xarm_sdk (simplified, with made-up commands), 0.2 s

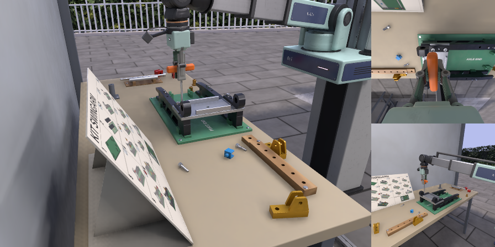R 759 178 1010, -2 0 -100, 3 -100 0, 16. Base. Camera 1010 989 1237, -28 -86 -43, -95 32 -3
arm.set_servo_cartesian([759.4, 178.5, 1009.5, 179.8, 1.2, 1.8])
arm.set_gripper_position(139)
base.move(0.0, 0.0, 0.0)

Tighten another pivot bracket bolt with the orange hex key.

arm.set_servo_cartesian([758.8, 176.0, 1008.5, 179.8, 1.2, -31.6])
arm.set_gripper_position(0)
base.move(0.0, -0.1, 0.0)
